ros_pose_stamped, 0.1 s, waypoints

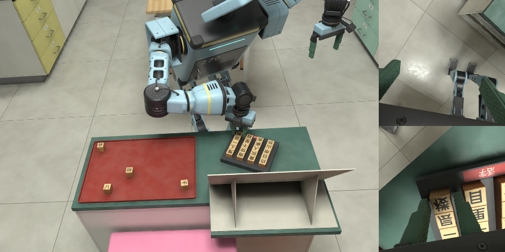R 466 -97 49, -1 -1 -100, 76 65 -1, 33. L 413 312 281, 0 0 -100, 0 -100 0, 110. Base. Camera 1286 -592 1056, -67 23 -71, 40 91 -8
right_pose: {position: {x: 0.4660, y: -0.0974, z: 0.0487}, orientation: {x: -0.416, y: -0.909, z: 0.007, w: 0.001}}
right_gripper: {position: 0.0330}
left_pose: {position: {x: 0.4134, y: 0.3117, z: 0.2814}, orientation: {x: -1.000, y: -0.001, z: 0.000, w: 0.000}}
left_gripper: {position: 0.1100}
base: {forward: 0.0000, left: 0.0000, turn_left: 0.000}

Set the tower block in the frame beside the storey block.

right_pose: {position: {x: 0.4658, y: -0.0964, z: 0.0648}, orientation: {x: -0.416, y: -0.909, z: 0.008, w: 0.001}}
right_gripper: {position: 0.0730}
left_pose: {position: {x: 0.4133, y: 0.3118, z: 0.2815}, orientation: {x: -1.000, y: -0.001, z: 0.000, w: 0.000}}
base: {forward: 0.0000, left: 0.0002, turn_left: 0.000}
